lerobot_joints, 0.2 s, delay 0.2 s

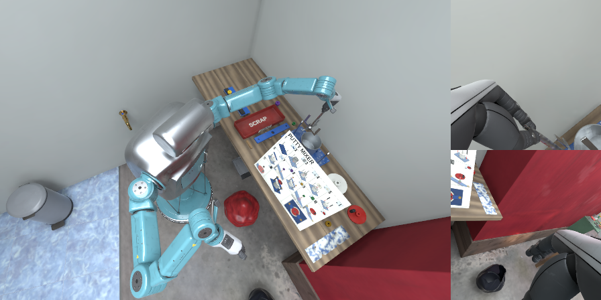R joints 103 48 -48 119 75 -112 60, 477 -221 275, 0 0 -100, 100 0 0, 96, tips 15 -12 123, 21 106 124, 4 106 125. L joints 125 53 -72 69 47 -113 57, 559 518 348, 3 6 -100, -47 -88 -7, 0, tips 16 -39 124, 17 -54 126, 6 -45 63. Torso joints 226. Base. Camera 435 -302 1107, -18 43 -88, 85 53 8
{"right_j1.pos": 102.8, "right_j2.pos": 47.6, "right_j3.pos": -48.3, "right_j4.pos": 119.3, "right_j5.pos": 75.5, "right_j6.pos": -112.4, "right_j7.pos": 60.2, "right_grip.pos": 100, "right_thumb_x.pos": 15.0, "right_thumb_y.pos": -12.0, "right_thumb_z.pos": 123.1, "right_index_x.pos": 21.2, "right_index_y.pos": 105.6, "right_index_z.pos": 124.3, "right_middle_x.pos": 4.0, "right_middle_y.pos": 106.3, "right_middle_z.pos": 125.3, "left_j1.pos": 124.6, "left_j2.pos": 52.9, "left_j3.pos": -72.2, "left_j4.pos": 69.2, "left_j5.pos": 46.6, "left_j6.pos": -112.9, "left_j7.pos": 56.9, "left_grip.pos": 0, "left_thumb_x.pos": 15.9, "left_thumb_y.pos": -39.0, "left_thumb_z.pos": 123.6, "left_index_x.pos": 17.0, "left_index_y.pos": -54.4, "left_index_z.pos": 125.8, "left_middle_x.pos": 6.4, "left_middle_y.pos": -44.8, "left_middle_z.pos": 62.9, "t1.pos": 225.9, "forward.pos": 0.0, "left.pos": 0.0, "turn_left.pos": 0.0}

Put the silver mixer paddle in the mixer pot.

{"right_j1.pos": 102.8, "right_j2.pos": 47.7, "right_j3.pos": -48.3, "right_j4.pos": 119.4, "right_j5.pos": 75.5, "right_j6.pos": -112.4, "right_j7.pos": 60.3, "right_grip.pos": 100, "right_thumb_x.pos": 15.0, "right_thumb_y.pos": -12.0, "right_thumb_z.pos": 123.1, "right_index_x.pos": 21.2, "right_index_y.pos": 105.6, "right_index_z.pos": 124.3, "right_middle_x.pos": 4.0, "right_middle_y.pos": 106.3, "right_middle_z.pos": 125.3, "left_j1.pos": 118.9, "left_j2.pos": 51.2, "left_j3.pos": -72.3, "left_j4.pos": 66.7, "left_j5.pos": 45.6, "left_j6.pos": -107.4, "left_j7.pos": 59.6, "left_grip.pos": 0, "left_thumb_x.pos": 20.4, "left_thumb_y.pos": -63.6, "left_thumb_z.pos": 112.1, "left_index_x.pos": 21.3, "left_index_y.pos": -28.5, "left_index_z.pos": 113.0, "left_middle_x.pos": 6.4, "left_middle_y.pos": -44.8, "left_middle_z.pos": 62.8, "t1.pos": 226.0, "forward.pos": 0.0, "left.pos": 0.0, "turn_left.pos": 0.0}
